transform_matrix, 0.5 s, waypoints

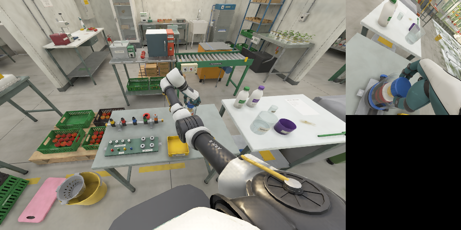R 559 -361 188, 0 0 -100, -47 -88 0, 44, tips 15 17 125, 23 75 126, 6 76 126, -10 40 66, -21 39 59. Base. Head -22 46. Camera 67 -34 685, 64 -26 -72, -38 -93 0
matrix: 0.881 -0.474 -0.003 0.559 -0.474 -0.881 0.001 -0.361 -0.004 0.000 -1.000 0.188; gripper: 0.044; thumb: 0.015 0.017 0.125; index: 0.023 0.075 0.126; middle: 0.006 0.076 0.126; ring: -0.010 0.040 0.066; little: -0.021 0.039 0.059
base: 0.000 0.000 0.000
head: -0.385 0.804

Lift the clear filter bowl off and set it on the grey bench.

matrix: 0.994 -0.109 0.002 0.559 -0.109 -0.994 -0.002 -0.360 0.002 0.002 -1.000 0.188; gripper: 0.025; thumb: 0.019 0.057 0.111; index: 0.021 0.054 0.121; middle: 0.005 0.055 0.118; ring: -0.010 0.040 0.063; little: -0.021 0.039 0.056
